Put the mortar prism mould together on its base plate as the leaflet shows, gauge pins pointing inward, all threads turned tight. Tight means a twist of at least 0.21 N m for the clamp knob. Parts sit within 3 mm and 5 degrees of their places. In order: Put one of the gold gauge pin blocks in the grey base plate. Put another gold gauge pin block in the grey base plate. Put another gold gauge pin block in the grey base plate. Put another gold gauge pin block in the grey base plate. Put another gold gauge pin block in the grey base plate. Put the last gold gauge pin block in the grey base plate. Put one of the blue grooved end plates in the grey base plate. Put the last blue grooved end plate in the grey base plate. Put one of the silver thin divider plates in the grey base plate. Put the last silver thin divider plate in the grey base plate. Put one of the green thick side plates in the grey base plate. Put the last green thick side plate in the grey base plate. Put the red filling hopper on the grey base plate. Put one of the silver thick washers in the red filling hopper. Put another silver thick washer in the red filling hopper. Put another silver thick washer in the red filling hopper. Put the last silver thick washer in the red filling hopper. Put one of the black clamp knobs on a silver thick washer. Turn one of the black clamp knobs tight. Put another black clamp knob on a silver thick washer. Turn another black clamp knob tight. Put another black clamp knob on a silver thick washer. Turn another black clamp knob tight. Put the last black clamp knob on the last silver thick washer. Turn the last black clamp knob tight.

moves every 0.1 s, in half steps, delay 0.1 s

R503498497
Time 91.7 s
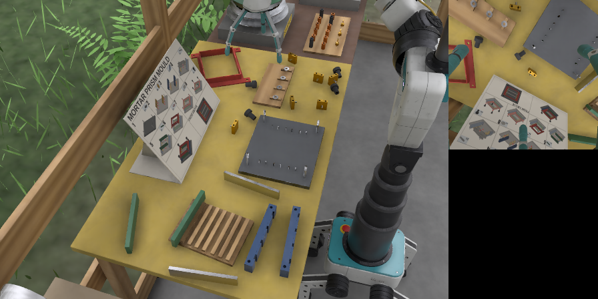C548 R518715547500600500472500404175t500404700i583548700m417548700e586656601

R503492497
R503478497e495506506
R503460497e491502508
R501442496e486494507
R503432497e489482504
R503438497e490478502
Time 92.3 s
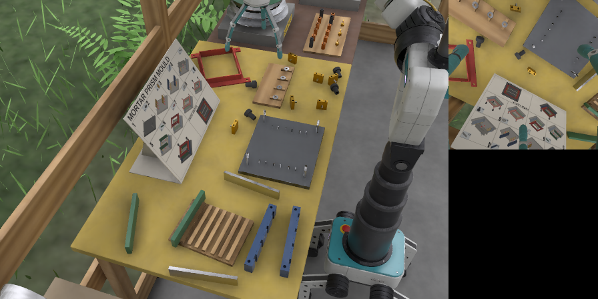C548 R518709547500600500472500404175t500404700i583548700m417548700e585656602

R501444496e493476502
R500452497e493478502
R500452497e492482504
R501460498e492484506
R501472496e491498505
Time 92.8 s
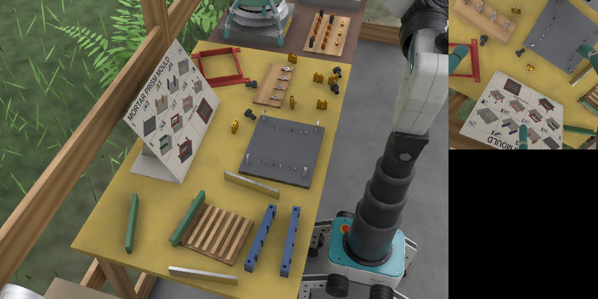C548 R518698547500600500472500404175t500404700i583548700m417548700e583650602

hold
R503496497
hold
hold
hold
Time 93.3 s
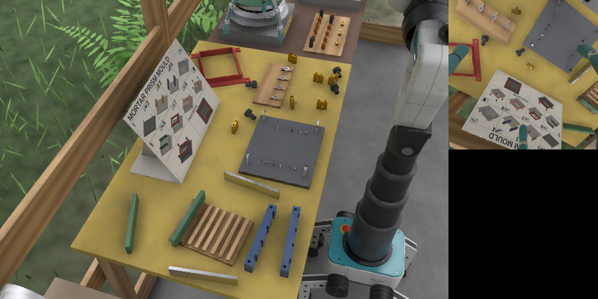C548 R518695547500600500472500404175t500404700i583548700m417548700e581650602

R499502494500496500500t500504500i496498500m504498500
R498508493500494500500t500510500i492495500m508495500e505500504
R496516492500490500500t500512500i490494500m510494500e506494502
R496520492502488501500t500511500i490495500m510495500e506494502
R496528492502482501500t500511500i490495500m510495500e503502503
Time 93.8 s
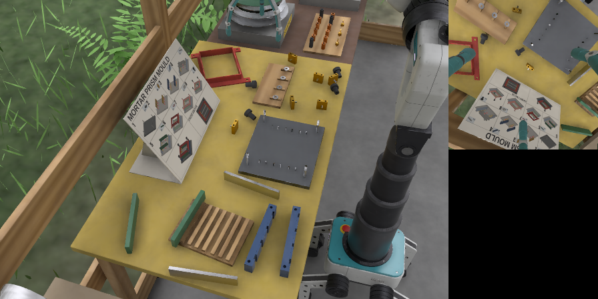C548 R517697546500600500476500403156t500416700i573542700m427542700e581649602

R493534489500478500500t500511500i491495500m509495500
R490542487500474500500t500511500i491494500m509494500
R489550485500470500500t500511500i491494500m509494500
R487558484500466500500t500511500i491494500m509494500
R487562484500462500500t500511500i490495500m510495500
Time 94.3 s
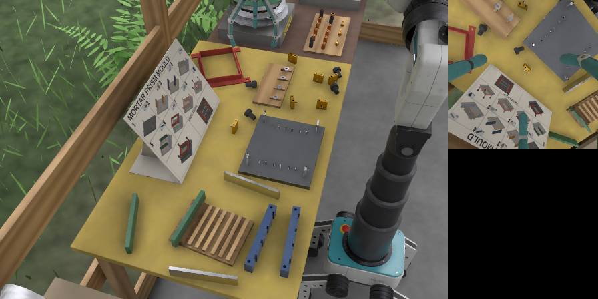C548 R515705544500600500493500400121t500434700i558533700m442533700e580651602

R486566483500460500500t500511500i490495500m510495500
R484568482502460501500t500511500i490495500m510495500
R484568482500460500500t500511500i490494500m510494500
R484568482499460502500t500512500i490494500m510494500
R484568482499458502500t500512500i490494500m510494500
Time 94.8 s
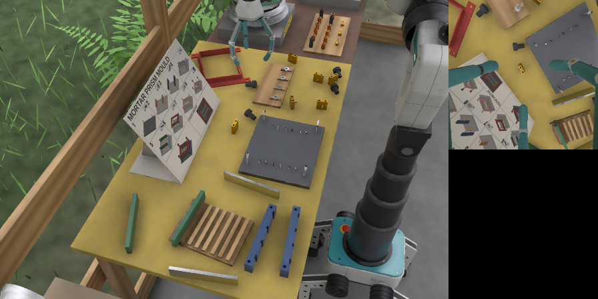C548 R512720541500600500522500402085t500452700i543525700m457525700e577658601

R486568483500458503500t500512500i490494500m510494500
R484568482502458501500t500512500i490494500m510494500
R484568482500460500500t500511500i489494500m511494500
R484568482500460500500t500506500i495497500m505497500
R484570484500460500500t500503500i495497500m505497500
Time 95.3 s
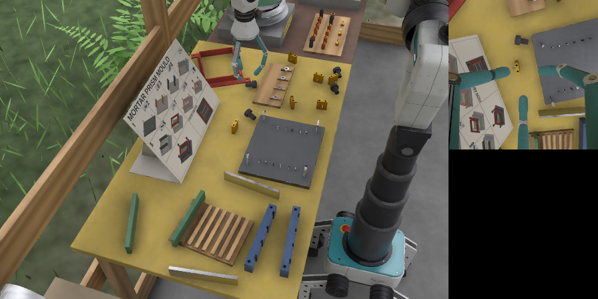C548 R508734538500600500550500413047t500472700i527516700m473516700e573666599

R486570483502458501500t500505499i495497499m505497499
R484568482502458501500t500510498i489493497m511493497
R484568482499460502500t500499500i499499500m501499500
R484568482499460502500t500496501
R486568483499460502500
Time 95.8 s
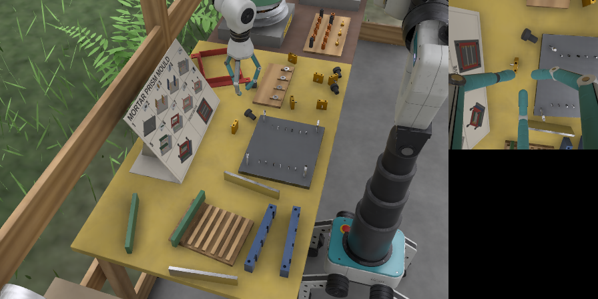C548 R505749535500600500573500431033t500477699i519511699m481511699e570673596

R486566483502460501500
R486562486502464501500
R487558484500466500500
R490552487500472500500
R492546491500476500500
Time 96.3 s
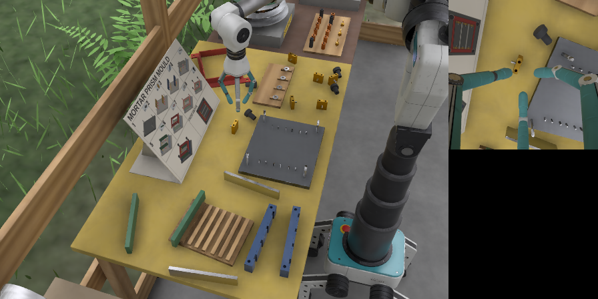C548 R501763532500600500588500453039t500474700i522513700m478513700e566680593

R495540491502482501500
R496532492500488503500
R499524494
R500518497500496500500
R501510498500498500500
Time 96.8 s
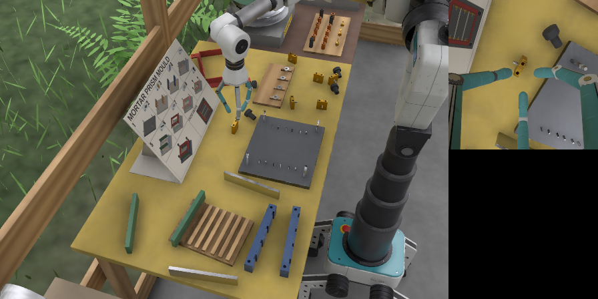C548 R500771531500600500593500463039t500474700i522513700m478513700e565684591

hold
hold
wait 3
R501496496
R502494494
hold
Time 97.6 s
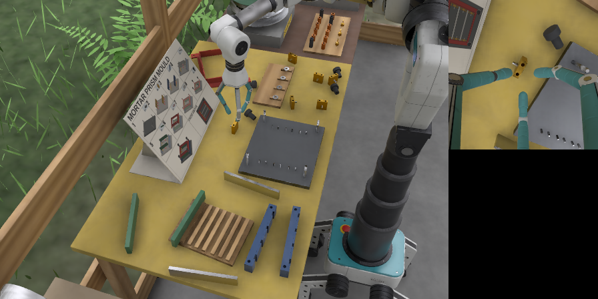C548 R500772531500600500593500464039t500474700i522513700m478513700e565685590

hold
hold
R498516499
R496536502
R496552502
R499554502
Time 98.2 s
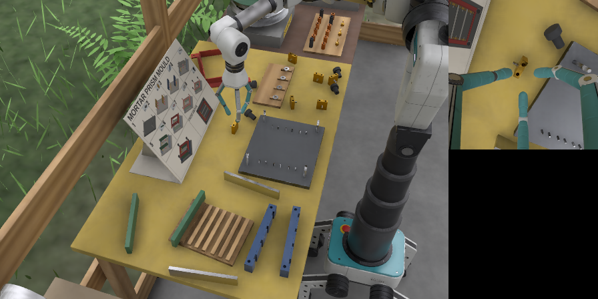C548 R500774531500600500593500464039t500474700i522513700m478513700e565686590

R500552500
R501546498500498500500
R501532498
hold
hold
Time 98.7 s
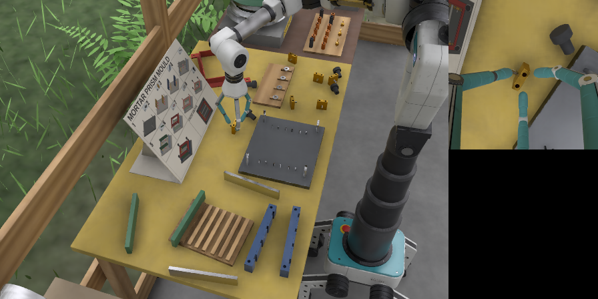C548 R499784531500600500593500464039t500474700i522513700m478513700e565691589

hold
hold
Rt500506500i495497500m505497500
Rt500512500i490494500m510494500
Rt500513500i489494500m511494500
Rt500503499i497499499m503499499
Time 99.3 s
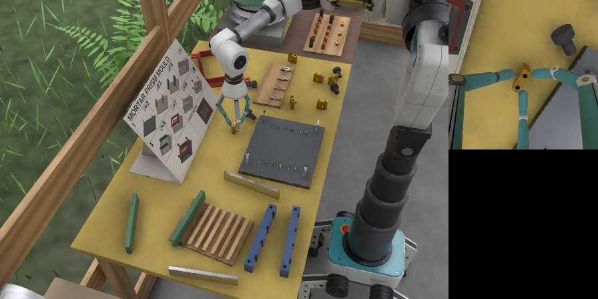C548 R499785531500600500593500464027t500480700i518510700m482510700e565692588

Rt500508497i490494496m510494496
Rt500515494i483489492m517489492
Rt500519493i478486490m522486490
Rt500520492i486488493m514488493
Rt500519493i484488492m516488492
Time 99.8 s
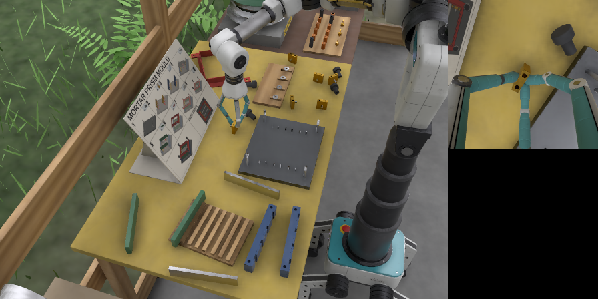C548 R499785532500600500593500464006t500486699i505506696m495506696e565692588

hold
R503486497
R503468497
R508442496500492500500
R524418494500478500500
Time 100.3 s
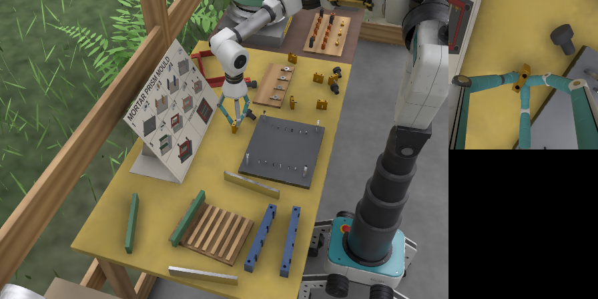C548 R499784532500600500593500464006t500487698i504506696m496506696e565691589

R548416493500456500500
R574438492499430502500
R594466490499410502500
R605486489497400500500
R607494487499398502500
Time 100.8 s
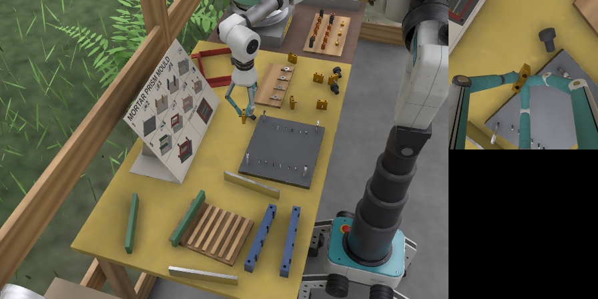C548 R510771530499600499600501498006t500487698i504506696m496506696e570684596

R607496487499396502500
R607496487499396502500e546492538
R608496488499396502500e546490535
R604500487499400502500e546492535
R598508488499406502500i485487492m515487492e541498529
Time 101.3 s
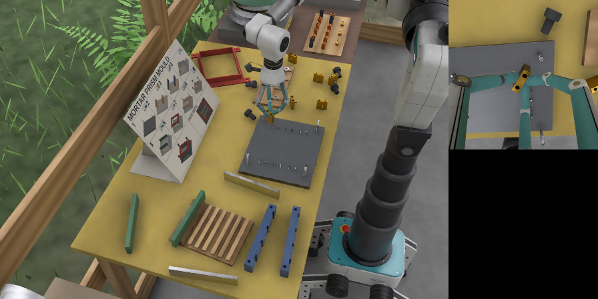C548 R532770528499600498574503567006t500487698i504506696m496506696e579683604

R579518490499424502500
R553526492499448502500
R531526494500472500500
R514518496
hold
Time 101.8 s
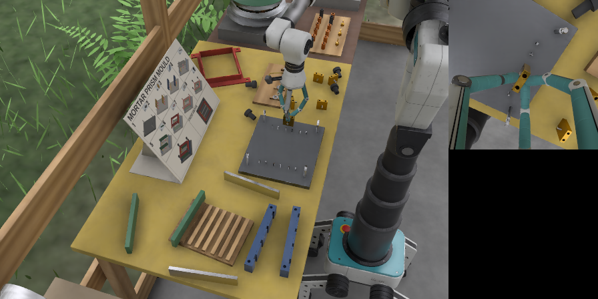C548 R546774527498600496533504594006t500487698i504506696m496506696e585684608

R503500497500498500500
hold
hold
R500500497
R498504496
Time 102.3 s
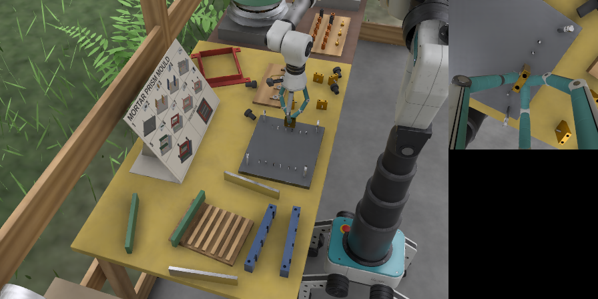C548 R547775527499600496531504595006t500487698i504506696m496506696e585684608

R498508496
R500510497
R500514500497500500500
R500516500493500502500
R502520501492500504500
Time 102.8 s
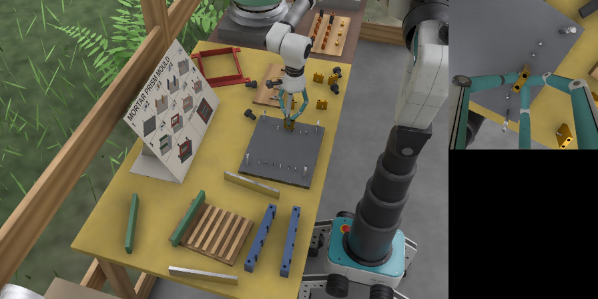C548 R546778527499600495531505595006t500487698i504506696m496506696e585685608

R502518501492500504500
R503514500
Rt500518494i486486492m515486492
hold
hold
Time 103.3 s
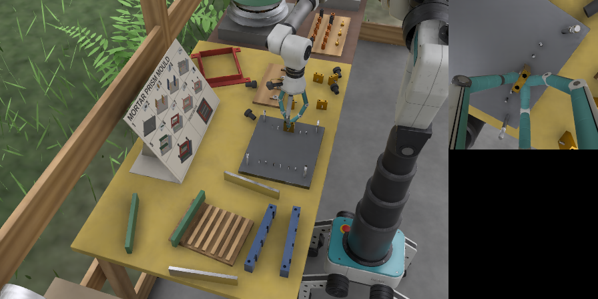C548 R547781527497600491531509595006t500487698i504506696m496506696e588688610

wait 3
R500498497
hold
hold
Rt500510497i493493497m507493497
Rt500501500i500500501m501500500
Rt500499500i501501500m499501500
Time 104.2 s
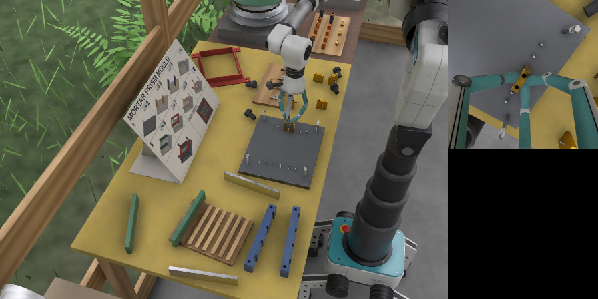C548 R547781527497600491531509595007t500486699i504506696m495506697e588688609

Rt500499500i501501500m499501500
Rt500498499i502500499m498500499
Rt500498500i502501500m498501500
Rt500497500i504501500m497501500
Rt500499500i502501500
Rt500499500i506502501m494502501
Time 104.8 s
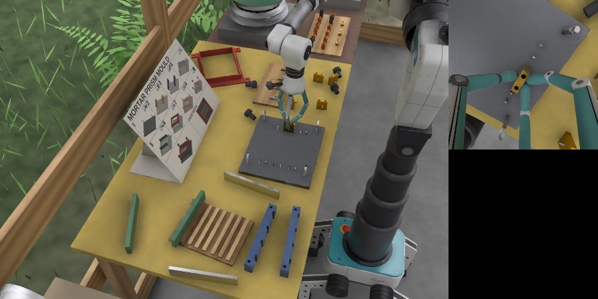C548 R546781527497600491531510595015t500481699i509508697m492508697e588688610

Rt500499500i506502502m493502502
Ri507501502m493501502
R501498496
Rt500499501i503500501m498500501
hold
hold
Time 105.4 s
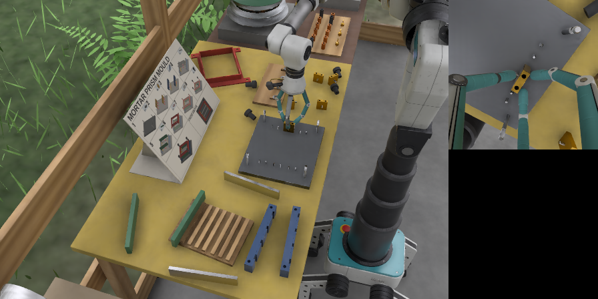C548 R546781527497600491531510595027t500480699i517510699m483510699e588688609

hold
R501480498
R503458500500502500500m499500500
R506432515501514498500
R511422537501530496500t500498500i502501500m498501500
R516436568502554494500t500494500i505503500m495503500
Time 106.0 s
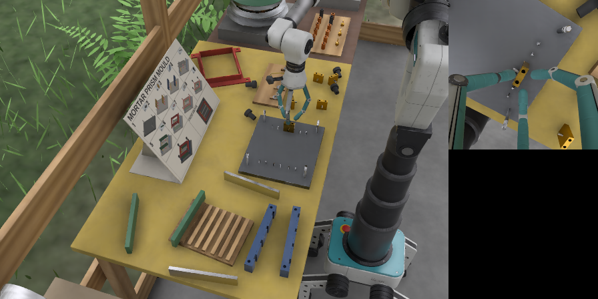C548 R547774528497600491535509593028t500480700i517510699m482510699e589686610

R523460592505576491500i505503500e586474543
R526482607508588491500e593480541
R528492611509592492500e596482538
R526496607508588494500
R523498594508580496500
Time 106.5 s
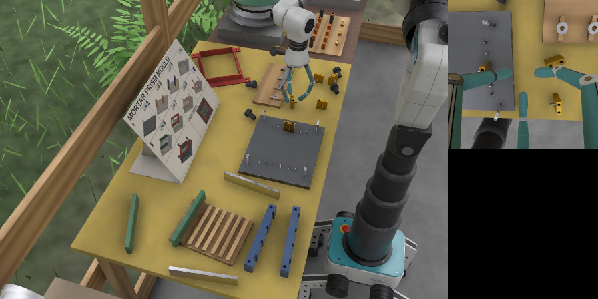C548 R551768549499600496579503561039t500474700i523513699m477513699e605680618

R517498574508562496500
R512498551505544497500
R507498526504526498500
R504498511
hold
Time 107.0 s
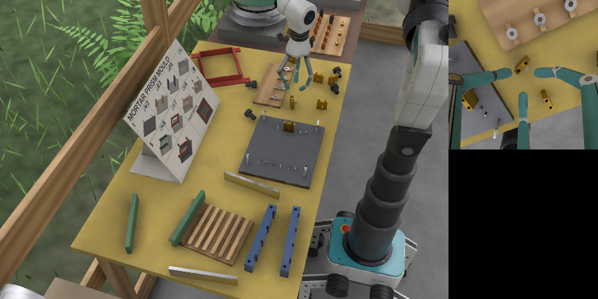C548 R554768562500600500596500528040t500474700i523513699m477513699e617679622

hold
hold
R501510496500508500500
R501526496500518500500
R501544496500528500500
R500556497500534500500
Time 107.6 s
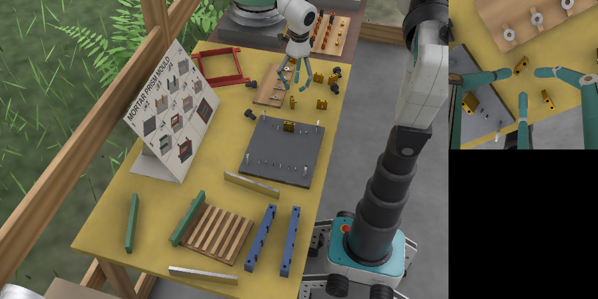C548 R554770562500600500597500523040t500474700i523513699m477513699e617680622

R501558496500528500500
R501556496
R501550496
R501542498
R503528497
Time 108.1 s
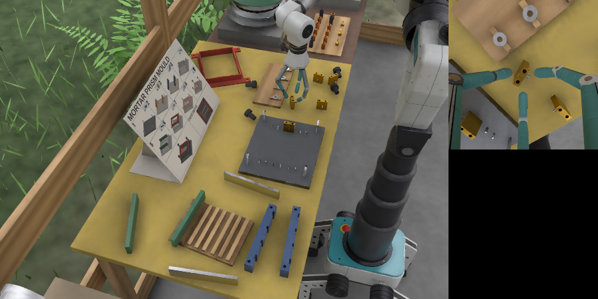C548 R554781562501600500600499507040t500474700i523513699m477513699e615684621

Re506498502
hold
R500498497
R501498498500502500500
hold
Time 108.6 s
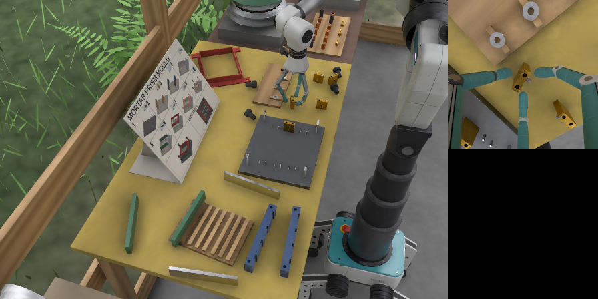C548 R554785562500600500600500507040t500474700i523513699m477513699e614685621

hold
Rt500507500i495497500m505497500
Rt500512500i490495500m510495500
Rt500513500i490494500m510494500
Rt500506500i491495500m509495500
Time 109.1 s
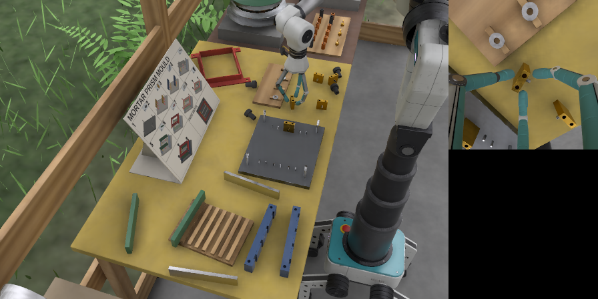C548 R554785562500600500600500506028t500480700i518510699m482510700e615685621

Ri496497500m504497500
Rt500506498i497498499m503497499
Rt500514495i490493495m510493495
Rt500521492i481488491m519488491
R501498496t500522492i481485490m520485490
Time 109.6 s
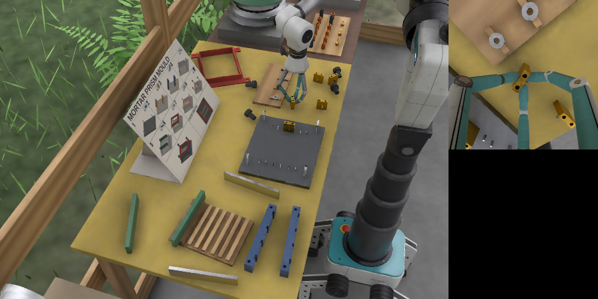C548 R554785562500600500600500506012t500486700i509507699m490507699e615685621

Rt500522491i487485492m514485492
R501486496t500521492i488484493m512484493
R501468498i489484493
R501436496502498501500i489483493m512483492
R499404492
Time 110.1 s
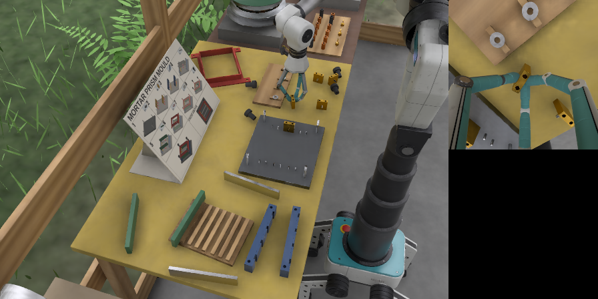C548 R554784562500600500600500506006t500487699i505506697m495506697e615685621

R493392468500486500500i490483493m511483493
R482406428500470500500e451470490
R472436389497452500500i491482494m510482493
R464466361497440500500i483487491m517487491
R460484350499434502500
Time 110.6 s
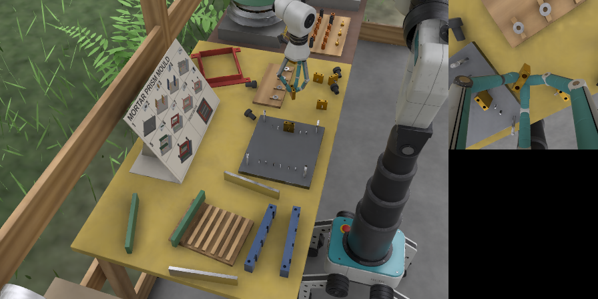C548 R551766553500600499598501520006t500487699i505506697m495506697e608679619

R461494346499432502500e360508428
R461496346499432502500e364506419
R461498346497432503500e374508411
R463498344497432503500e380508401
R463498344497432503500e388506394
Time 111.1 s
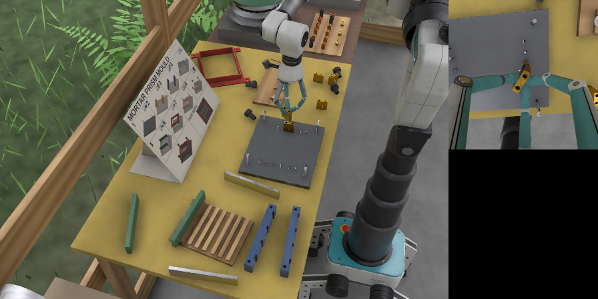C548 R543765522500600498577501564006t500487699i504507697m496507697e578680603

R463498350497434503500
R466504363497438503500
R472516386497448503500
R481536417497462503500
R489550447497478503500
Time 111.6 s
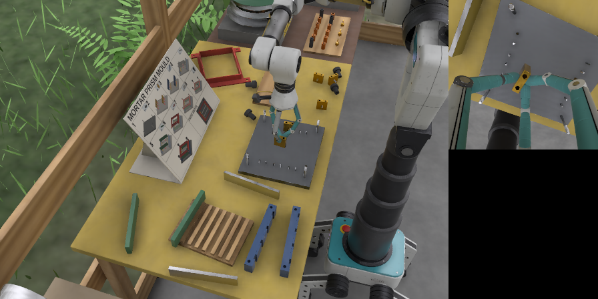C548 R535766493500600497541503591006t500487699i504507697m496507697e557682580

R496554473
R500542490499496502500
R501524496
hold
hold
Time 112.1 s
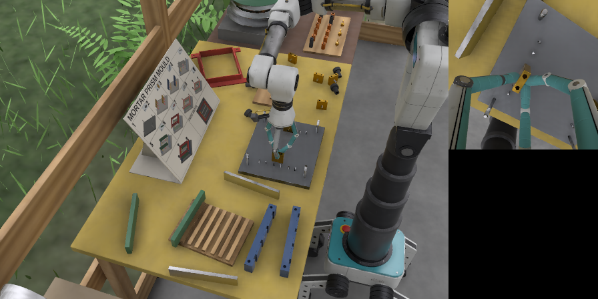C548 R533775486499600496531504595006t500487699i504507697m496507697e554688574

hold
hold
R501502498
R501506498
R500510497
R500512497501498498500
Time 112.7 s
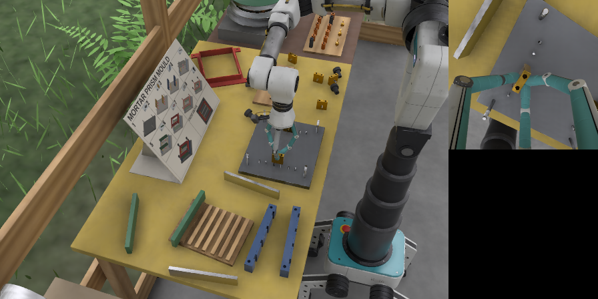C548 R533776486499600496531505595006t500487699i504507697m496507697e554688574

R500514497504498498500
R499516494507500498500i484485491m516485491
R499518494508500499500
R499518494508500499500
R501512496
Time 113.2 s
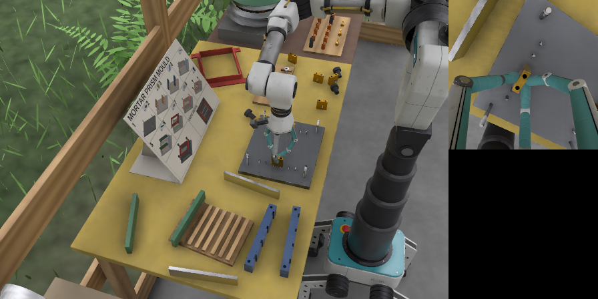C548 R533780486500600499531501595006t500487699i504506697m496506697e553690572

hold
R503500497501500498500
hold
hold
hold
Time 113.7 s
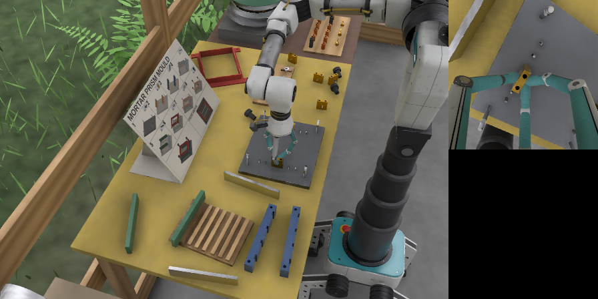C548 R533781486501600501531499595006t500487699i504506697m496506697e552690570

R501500498t500511496i492493496m508493496
Rt500499500i500500501m500500501
Ri501500500m499500500
Rt500499500i501500500m499500500
Rt500499500i502500499m498500499
Rt500498500i502501500m498501500
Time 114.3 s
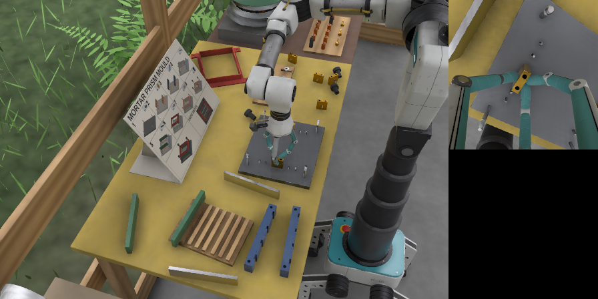C548 R533782486501600501531499595010t500485699i506508698m494508698e552691570

Rt500494500i509503501m491503501
Ri510502502m490502502
Rt500497500
Ri504500501
Rt500501500
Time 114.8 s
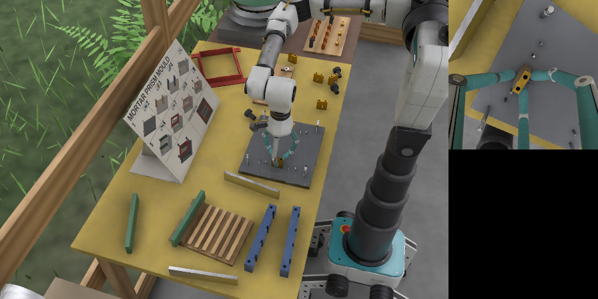C548 R533782486501600501531499595027t500479699i517510699m484510699e552691570

Rm499500500
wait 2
R503478500500502500500
R509458508500508500500t500497500i503502500m497501500
R526448537500526500500t500494500i506503500m494503500
R545452571502546501500m495503500
R565468606502566501500
